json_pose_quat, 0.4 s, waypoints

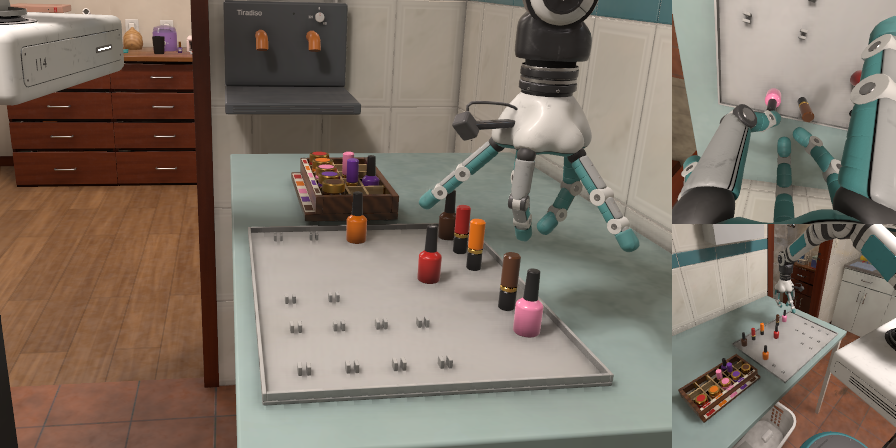R 731 -56 133, 0 1 -100, 46 89 1, 24, tips 0 -20 146, 113 -37 129, 12 16 147, -12 16 147, -112 -37 129. Base. Camera 569 -847 394, -7 94 -33, 100 9 3
{"arm": {"position": [0.731, -0.056, 0.133], "rotation": [0.001, -0.235, -0.972, -0.004], "gripper": 0.024, "thumb": [0.000, -0.020, 0.146], "index": [0.113, -0.037, 0.129], "middle": [0.012, 0.016, 0.147], "ring": [-0.012, 0.016, 0.147], "little": [-0.112, -0.037, 0.129]}, "base": [0.000, 0.000, 0.000]}

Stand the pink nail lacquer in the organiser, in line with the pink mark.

{"arm": {"position": [0.740, -0.076, 0.114], "rotation": [-0.001, -0.235, -0.972, -0.002], "index": [0.112, -0.037, 0.130], "ring": [-0.012, 0.017, 0.147], "little": [-0.113, -0.037, 0.130]}}
